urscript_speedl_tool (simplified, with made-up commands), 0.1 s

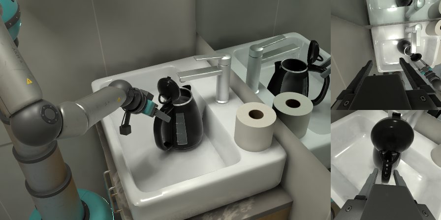R -58 703 818, 38 78 50, 82 -3 -57, 46. L -5 382 1105, 0 100 0, 34 0 -94, 80. Camera 904, -4 64 77, 100 6 0

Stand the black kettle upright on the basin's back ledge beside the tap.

right: speedl(in_tool([0.005, 0.001, 0.136, 0.00, 0.34, 0.06]), a=5)
right: rq_move(110)
left: speedl(in_tool([0.000, 0.000, 0.000, 0.00, 0.00, 0.00]), a=5)
left: rq_move(0)
